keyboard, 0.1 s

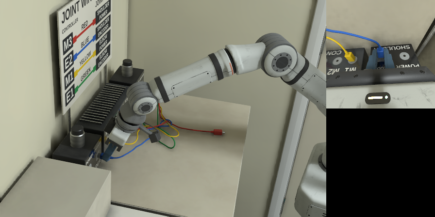R -109 813 1116, -41 91 10, -23 0 -97, 15. Camera 868, 3 50 86, 100 -6 0

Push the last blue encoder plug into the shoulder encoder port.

> a4 w1 x15
